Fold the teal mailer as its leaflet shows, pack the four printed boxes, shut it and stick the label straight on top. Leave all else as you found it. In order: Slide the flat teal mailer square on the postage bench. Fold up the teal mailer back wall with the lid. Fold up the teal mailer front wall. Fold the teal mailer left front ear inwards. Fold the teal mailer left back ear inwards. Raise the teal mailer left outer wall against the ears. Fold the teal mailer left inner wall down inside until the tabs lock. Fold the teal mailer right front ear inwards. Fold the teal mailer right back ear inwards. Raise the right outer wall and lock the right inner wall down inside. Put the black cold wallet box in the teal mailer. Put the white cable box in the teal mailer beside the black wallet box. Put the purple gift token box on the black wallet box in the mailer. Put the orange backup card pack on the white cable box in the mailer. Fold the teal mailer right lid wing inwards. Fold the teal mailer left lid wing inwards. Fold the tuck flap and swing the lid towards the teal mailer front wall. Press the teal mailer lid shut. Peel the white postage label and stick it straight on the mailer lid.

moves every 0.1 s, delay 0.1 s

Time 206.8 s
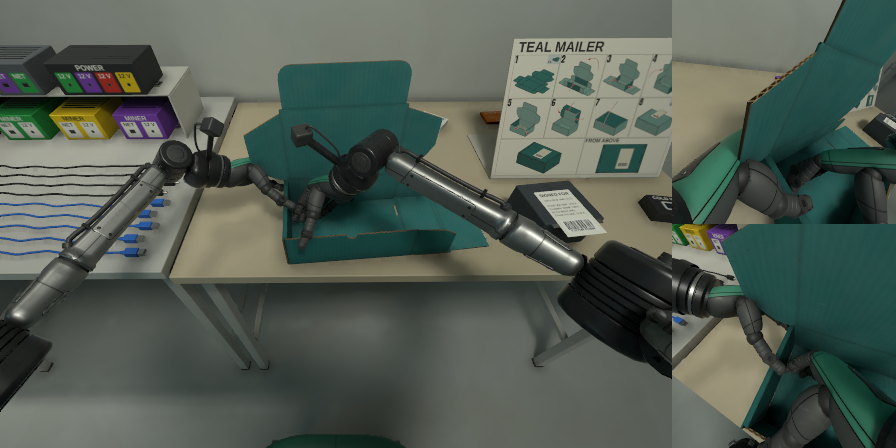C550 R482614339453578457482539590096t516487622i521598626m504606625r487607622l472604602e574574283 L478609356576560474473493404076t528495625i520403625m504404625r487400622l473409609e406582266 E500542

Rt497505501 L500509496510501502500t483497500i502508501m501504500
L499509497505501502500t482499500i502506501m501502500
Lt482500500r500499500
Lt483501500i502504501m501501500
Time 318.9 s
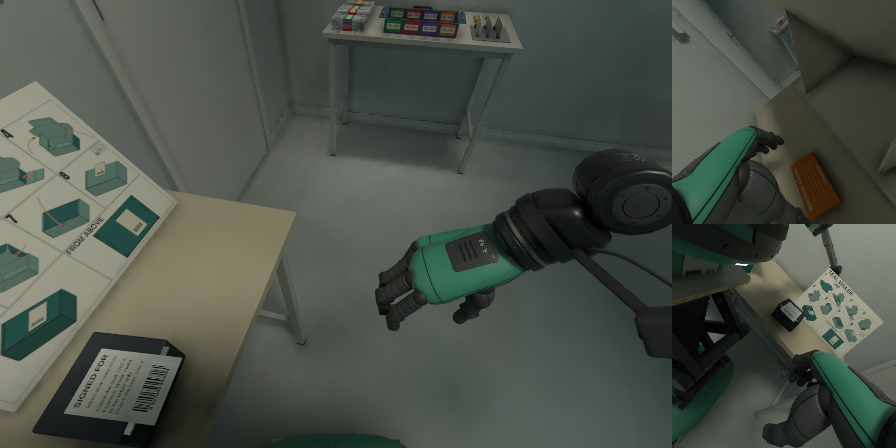C550 R526590285498600500400498495068t515505625i521588625m504587625r487588622l473587610e623544247 L322608308500600502481502402096t515512623i521395625m504394625r487393622l472397603e370534229 E500542

L509520497501499500500
L511525495501499500500
L509523496
L506519497
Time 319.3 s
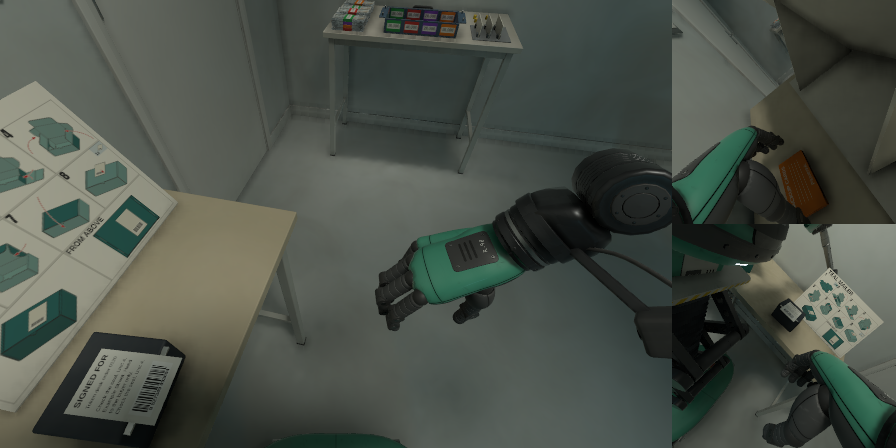C550 R526590285498600500400498495068t515505625i521588625m504587625r487588622l473587610e623544247 L326617307500600503482503402096t515512623i521395625m504394625r487393622l472397603e370533228 E500542

L503515499
L500513500
L500512500
L500507500
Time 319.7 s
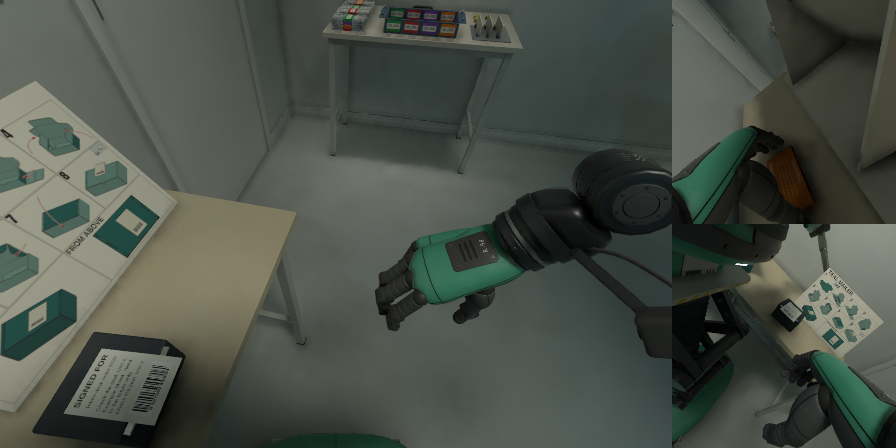C550 R526590285498600500400498495068t515505625i521588625m504587625r487588622l473587610e623544247 L326623306500600503482503402096t515512623i521395625m504394625r487393622l472397603e370537229 E500542

L500502500
hold
hold
Lt500493502i500503501m500503500r500503500l500502501
Lt500490502i500505501m500505500r500505500l500504502
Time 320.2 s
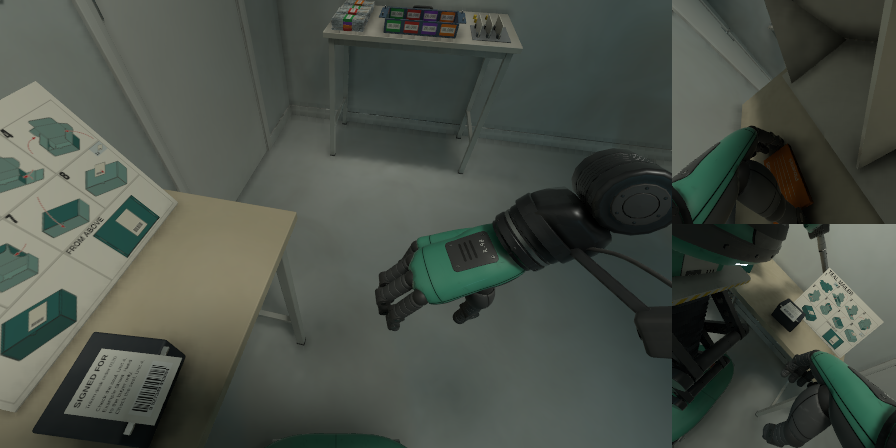C550 R526590285498600500400498495068t515505625i521588625m504587625r487588622l473587610e623544247 L326624306500600503482503402096t515511623i521396625m504394625r487394622l472398603e370537229 E500542

Lt500491501i500505501m500505500r500505500l500504502
Li500502500m500505500r500505500l500505502
Lt500501500i500494498m500505500r500505500l500505502
Lm500505500r500505500l499505502
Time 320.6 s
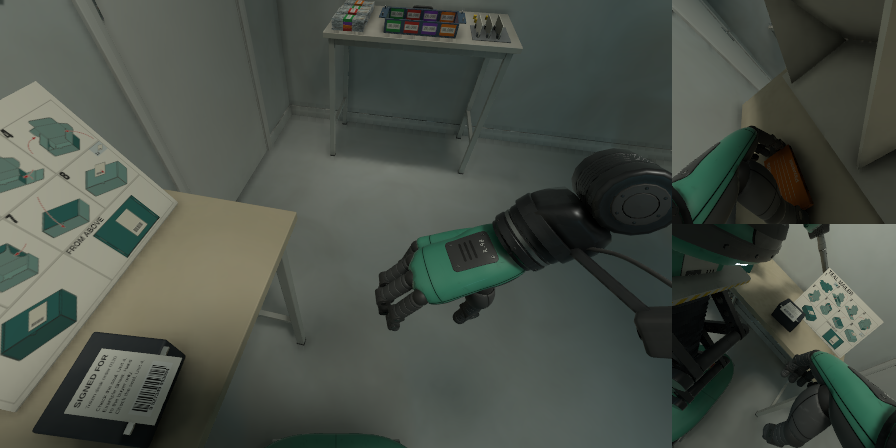C550 R526590285498600500400498495068t515505625i521588625m504587625r487588622l473587610e623544247 L326624306500600503482503402090t515506624i521402626m504401625r487401622l473408608e370537229 E500542

Lm500505500r500505500l499506501
Lt500498500m499500500r500502500l499502500
Lt500493501i500499500l499491497
Lt500488502i500501500m500501500
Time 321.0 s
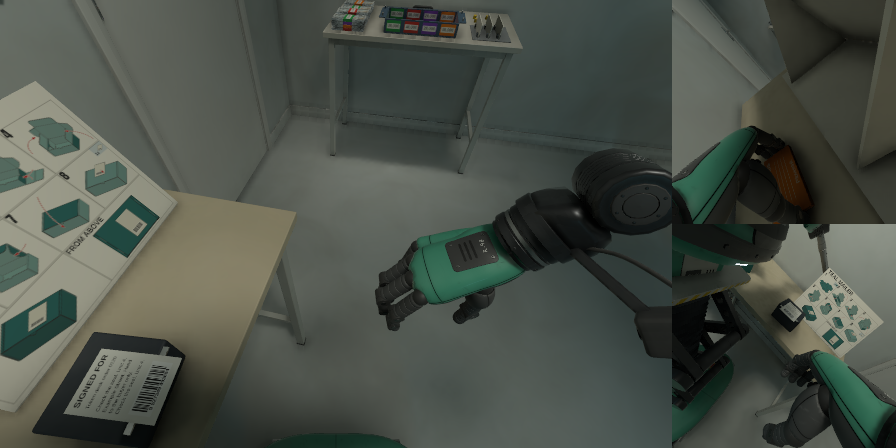C550 R526590285498600500400498495068t515505625i521588625m504587625r487588622l473587610e623544247 L326624306500600503482503402090t515507624i521400626m504403625r487404621l473413610e370537229 E500542

L500498500t500486502i500503501m500503500r500502500
L499488501
L497475501i500503501m501506500l500499500
L494462500i500504501m501507500r500503501
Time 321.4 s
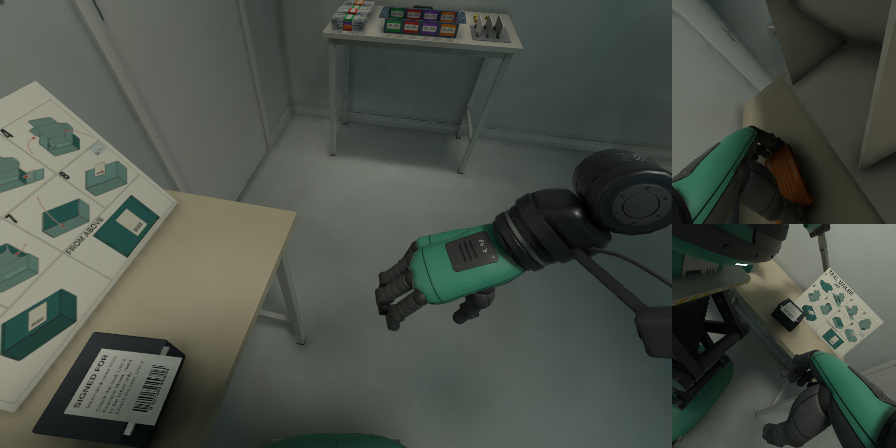C550 R526590284498600500400498495068t515505625i521588625m504587625r487588622l473587610e623544247 L326619306500600503482503402086t516502625i521400626m504401625r487405621l472404607e370534228 E500542

L492454499
L490450499r500502500
L490449500
L492449500e501488494
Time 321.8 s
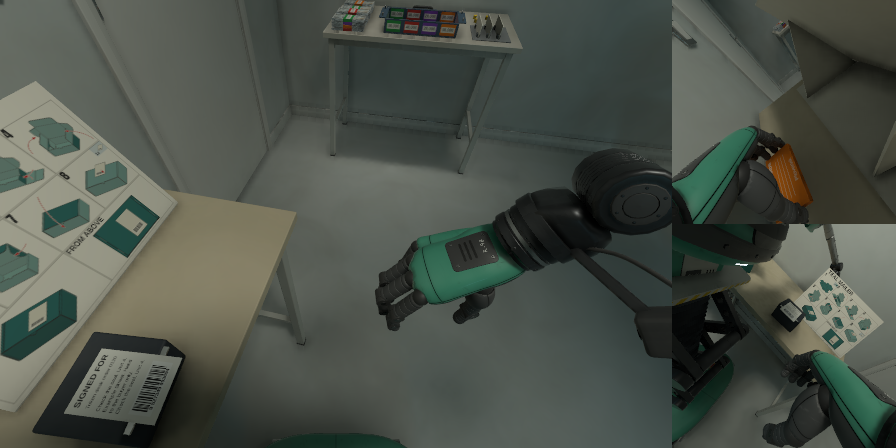C550 R526590285498600500400498495068t515505625i521588625m504587625r487588622l473587610e623544247 L322599307500600503482503402086t516502625i521401626m504402625r487407622l472404607e371526226 E500542

L495449499r500499500e501491492
L497448499e502488494
L499448499e502486497
L501448499
